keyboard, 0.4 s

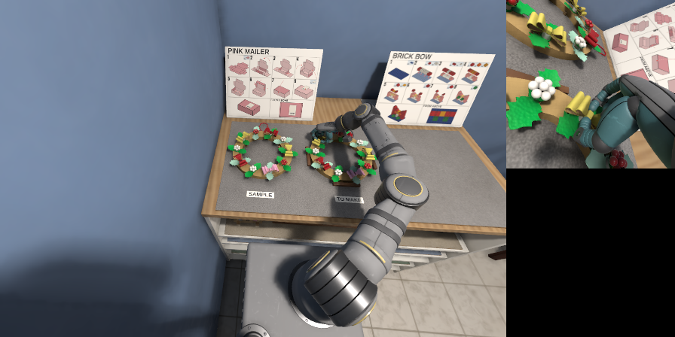R 277 618 583, -6 100 -1, -80 -4 59, 6, tips 16 26 89, 15 51 91, 6 38 53. Base. Camera 1504, 0 81 58, 100 0 0

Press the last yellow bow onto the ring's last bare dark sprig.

> z4 thumb -1 -2 1 index -1 2 0 middle 0 -2 5
